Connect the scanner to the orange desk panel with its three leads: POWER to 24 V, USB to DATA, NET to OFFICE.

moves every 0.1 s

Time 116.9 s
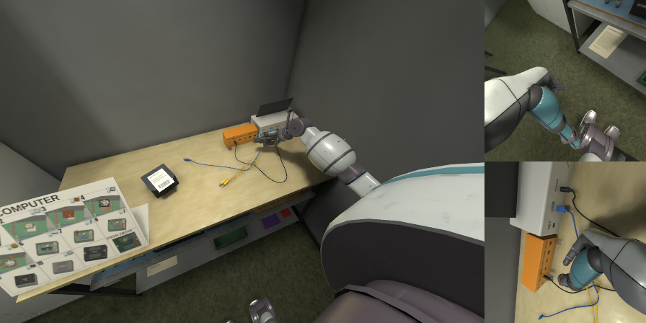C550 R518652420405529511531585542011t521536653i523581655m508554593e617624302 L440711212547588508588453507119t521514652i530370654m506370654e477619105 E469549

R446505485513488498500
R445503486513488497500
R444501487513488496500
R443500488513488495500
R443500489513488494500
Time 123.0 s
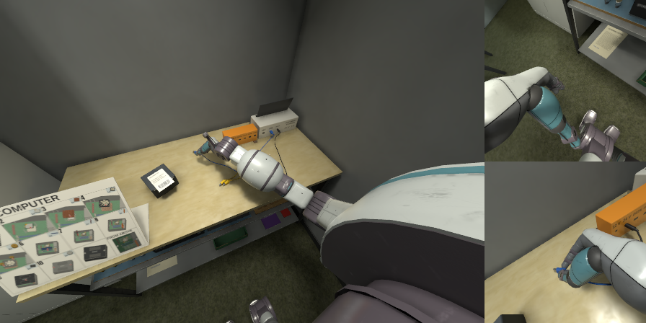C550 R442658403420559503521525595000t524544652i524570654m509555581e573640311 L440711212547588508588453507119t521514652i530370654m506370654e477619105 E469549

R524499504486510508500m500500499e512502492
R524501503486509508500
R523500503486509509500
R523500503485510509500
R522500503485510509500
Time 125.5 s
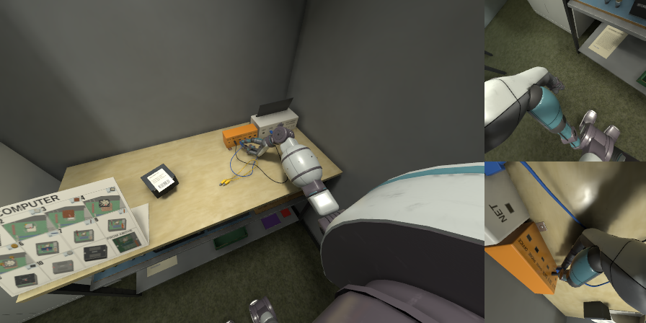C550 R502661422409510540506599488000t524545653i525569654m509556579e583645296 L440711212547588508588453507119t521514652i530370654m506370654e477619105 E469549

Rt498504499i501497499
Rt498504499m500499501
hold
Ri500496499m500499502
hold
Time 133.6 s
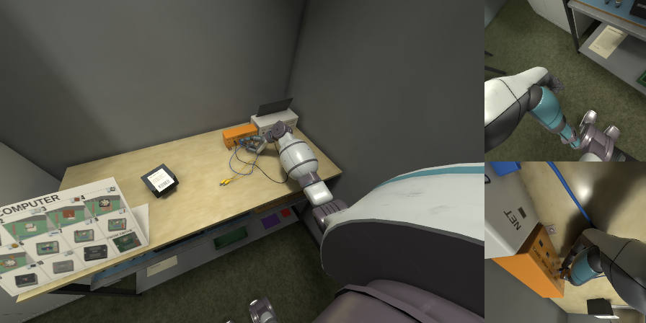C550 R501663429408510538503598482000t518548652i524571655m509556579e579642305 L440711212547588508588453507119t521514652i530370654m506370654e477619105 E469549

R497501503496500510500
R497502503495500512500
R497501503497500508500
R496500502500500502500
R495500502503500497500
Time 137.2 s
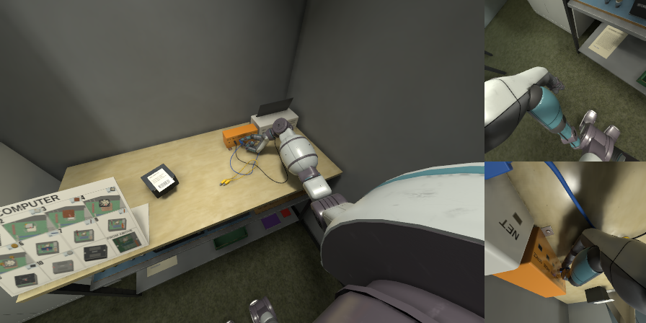C550 R501662430408512536498594466000t517549652i525571655m509556579e578640309 L440711212547588508588453507119t521514652i530370654m506370654e477619105 E469549

Rt505510497i502486495
hold
R497500502501500499500
R497501502502500497500
R497501502502500496500
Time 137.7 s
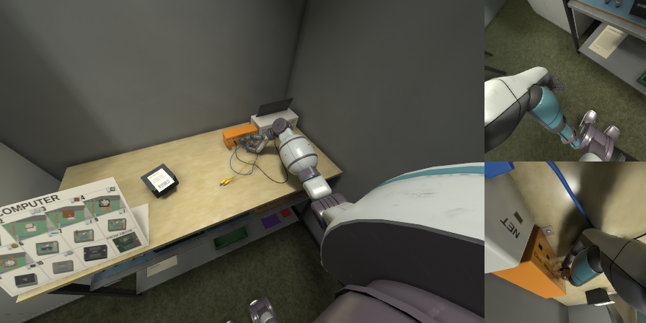C550 R501663430408513537501594467000t517549652i524571655m509556579e578640310 L440711212547588508588453507119t521514652i530370654m506370654e477619105 E469549

hold
hold
hold
R497500502501500495500
R497499502501500491500
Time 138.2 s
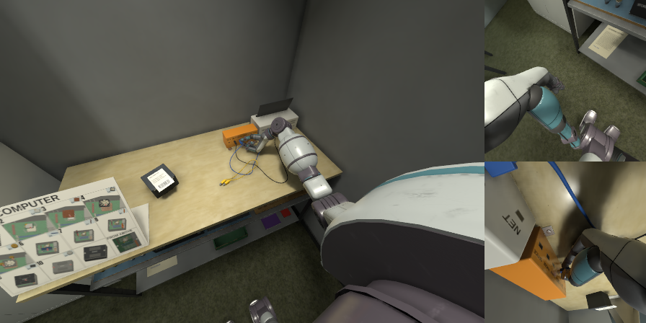C550 R501663430409518537506595468000t517549652i524571655m509556579e579639310 L440711212547588508588453507119t521514652i530370654m506370654e477619105 E469549

R497499503501500492500
R497501502500500498500
R497504502497500507500
R497505502495500513500
R497504502495500511500
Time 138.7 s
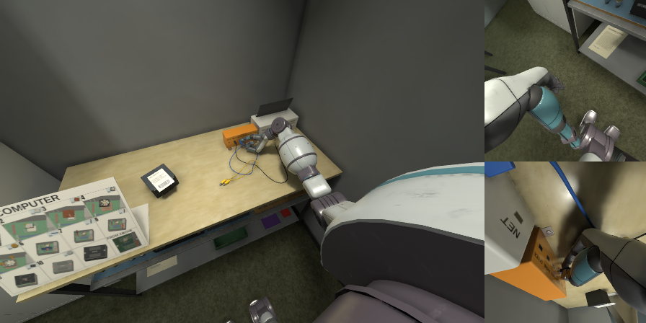C550 R500663430408515536502594466000t516549651i524571655m509556579e578639311 L440711212547588508588453507119t521514652i530370654m506370654e477619105 E469549

R498502502498500504500
R497499502503500494500
R497498502505500487500
R497498502504500489500
hold
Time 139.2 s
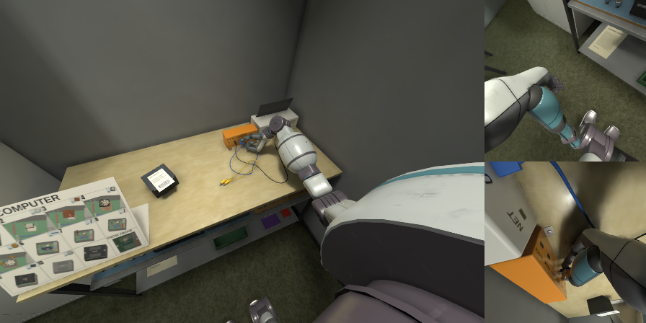C550 R501663430409522536510594469000t516549651i524571655m509556579e579638311 L440711212547588508588453506119t521514652i530370654m506370654e477619105 E469549

R497501501499500503500
R497501502498501506500
R497501502498501505500
R498500502499500503500
hold
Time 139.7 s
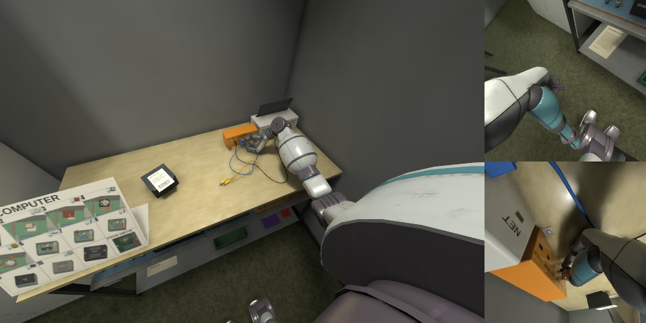C550 R501663430408517536504594466000t516549651i524571655m509556579e578639311 L440711212547588508588453507119t521514652i530370654m506370654e477619105 E469549

Rt507511497i503485495
hold
R498500500
R498500498499500501500
R499500498t506510497i501486495
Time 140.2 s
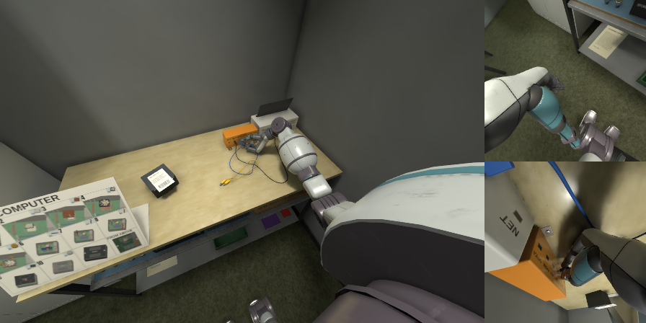C550 R501663429408516536503594466000t517549652i525571655m509556579e579639310 L440711212547588508588453507119t521514652i530370654m506370654e477619105 E469549

R499500499
R499500500500500501500
hold
R499501500
hold
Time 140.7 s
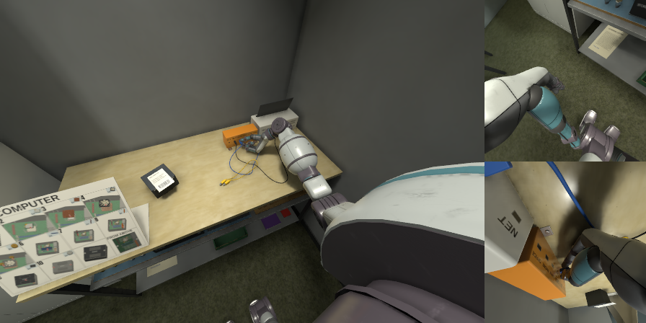C550 R501663429408515536502594466000t517548652i524571655m509556579e578639310 L440711212547588508588453507119t521514652i530370654m506370654e477619105 E469549

hold
R499501499497500504500
R498501499494500507500
R498501500495500506500
Rt504509498i502489497
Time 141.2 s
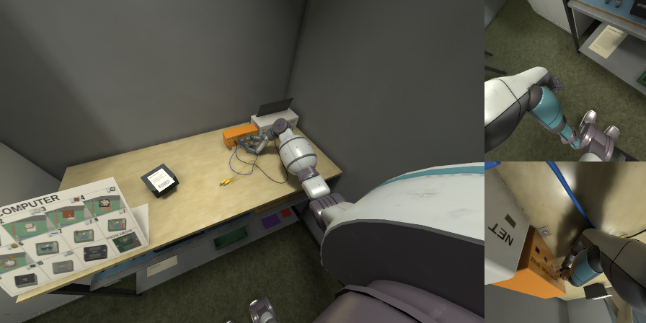C550 R500663429407511536496592461000t517548652i524571655m509556579e577640310 L440711212547588508588453507119t521514652i530370654m506370654e477619105 E469549

R500500500t504505499i501493498
Rt504507498i501492497
Rt504509498i501490497
Rt503505499i501494499
Rm500500501
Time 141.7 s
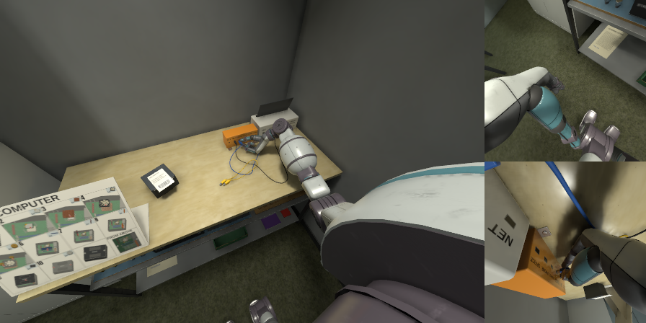C550 R500663429407511536496592461000t517547652i524571656m509556579e577640310 L440711212547588508588453507119t521514652i530370654m506370654e477619105 E469549

Ri501494498
Rt503506498i501493497
Rt503505499i501494498
R501500500503500500500
R502500500507502500500
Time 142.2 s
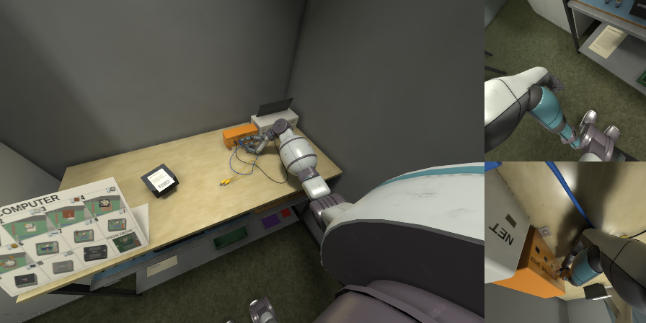C550 R501663429407510536496593463000t518547652i525571656m509556580e577640309 L440711212547588508588453507119t521514652i530370654m506370654e478619105 E469549

R503500500509502500500m500499501
R502500499
hold
hold
hold
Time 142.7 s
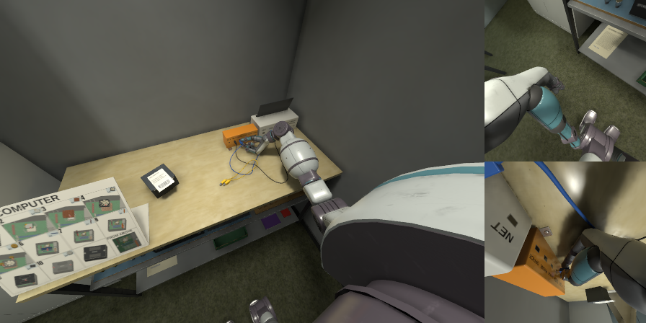C550 R501663429408508538495595469000t518547653i525571656m509555581e578642306 L440711212547588508588453507119t521514652i530370654m506370654e478619105 E469549

hold
R500501501502500501500
R499501502503500501500
hold
R499500502
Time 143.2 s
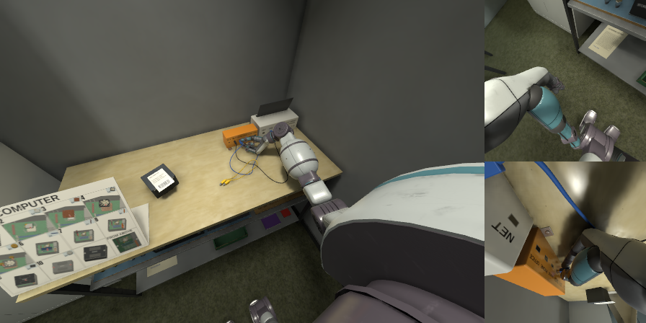C550 R501663429408506538494596472000t518547653i525571656m509555581e578642305 L440711212547588508588453507119t521514652i530370654m506370654e477619105 E469549

R499500502t503507498i501493498
R498500503t503508497i501491497m500501499
R498500503t502509497i501490497
R497500504t503510497i502489496m500501498
Rt503511497i502487496
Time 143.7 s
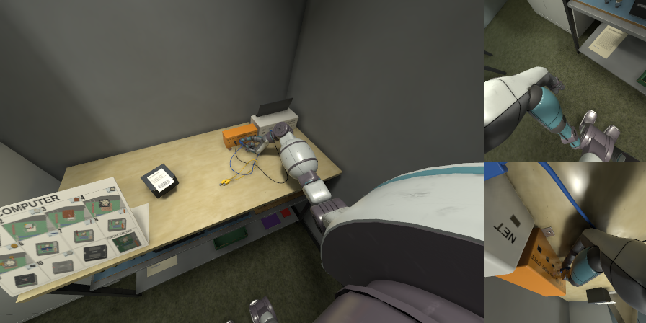C550 R501663430408506538494596472000t517548652i524571655m509556580e577642306 L440711212547588508588453507119t521514652i530370654m506370654e477619105 E469549

Rt504512497
hold
hold
hold
R498498504498495499500t505512496i503484494
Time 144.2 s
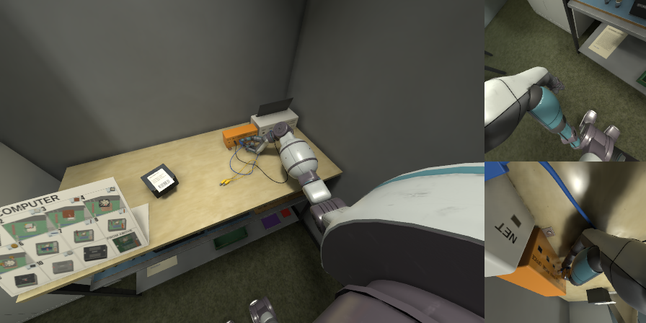C550 R501664430408506538495596471000t516549652i524571656m509556579e577642306 L440711212547588508588453507119t521514652i530370654m506370654e477619105 E469549

R499497506495490498500
R500496507497490495500
R498497505500494494500
R497497501500503494500
R495497498498510497500
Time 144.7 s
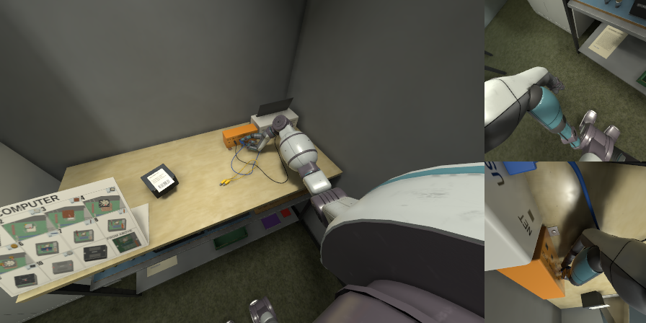C550 R501663431406515531504594467000t516550651i526571655m509556579e578637314 L440711212547588508588453507119t521514652i530370654m506370654e477619105 E469549

R493499496497514501500
R493501497498514506500
R494502499500510508500
R496502501502505508500
R498501504504497506500
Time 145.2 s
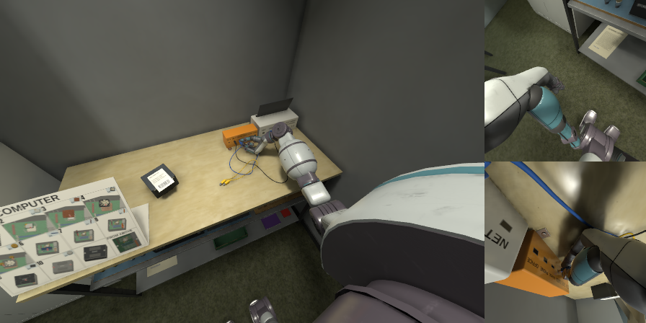C550 R500663430411507545491594467000t516550651i526571655m509556579e576643305 L440711212547588508588453507119t521514652i530370654m506370654e477619105 E469549

R499501505504491503500
R500499506503489499500
R500499506502489496500
R499497504501494496500
R497497502500500496500
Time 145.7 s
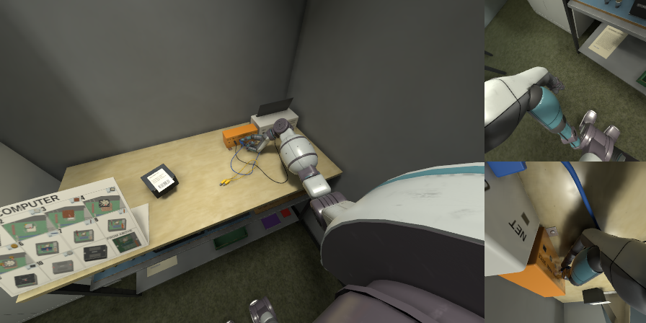C550 R501663431406508532498595469000t516550651i526571655m509556579e577639311 L440711212547588508588453507119t521514652i530370654m506370654e477619105 E469549

R496498500499505499500t506512496
R496499500499506501500
R496500500
R497499501500502501500
hold
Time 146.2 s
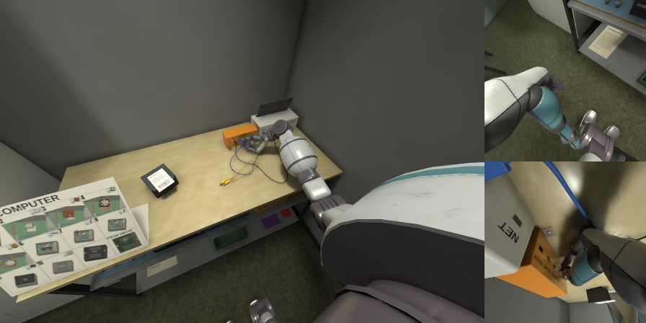C550 R501663430408509538496595468000t516550651i526571655m509556579e577640308 L440711212547588508588453507119t521514652i530370654m506370654e477619105 E469549

hold
R499498497
R501498493t507511496i501485495
R502498489
R504498488500500499500t506509497i501489496
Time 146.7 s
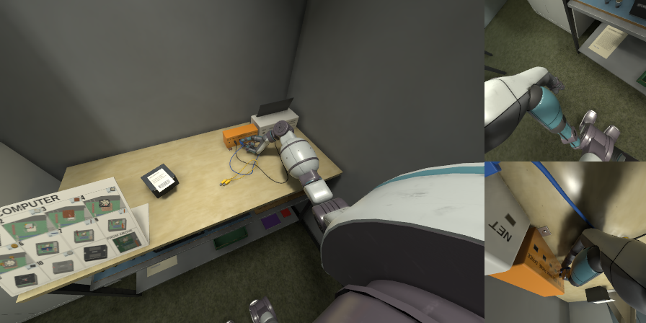C550 R501663428408509538496595468000t517549652i525570655m509556579e579641306 L440711212547588508588453507119t521514652i530370654m506370654e478619105 E469549

R506496489503500494500t506506499i501494498
R507493492506499487500t505504500i500495499
R505494494508499483500t504505499m500500501
R504496496508499482500t503504499i500492498
R502497497508499482500t503505499i501491497e515491506
